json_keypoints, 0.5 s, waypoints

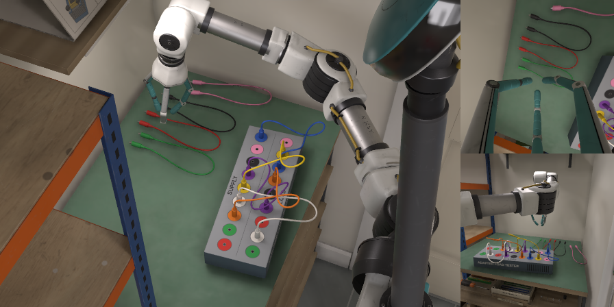R 698 -406 163, 16 0 -99, -96 21 -16, 26, tips 0 -19 199, 17 10 200, -17 10 200. Base. Camera 89 587 1486, 24 -56 -79, -92 -39 -1
{"arm": {"points": [678.3, -407.0, 281.6, 719.7, -411.4, 166.7, 675.4, -401.5, 159.6], "thumb": [0.0, -19.3, 199.4], "index": [17.0, 9.5, 199.7], "middle": [-16.6, 9.9, 199.7]}, "base": [0.0, 0.0, 0.000]}

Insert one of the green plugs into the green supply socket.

{"arm": {"points": [749.9, -389.0, 164.6, 799.3, -389.1, 52.9, 755.0, -389.1, 42.5], "thumb": [0.0, -19.5, 199.4], "index": [17.6, 9.8, 199.8], "middle": [-17.2, 10.3, 199.3]}, "base": [0.1, 0.0, 0.000]}
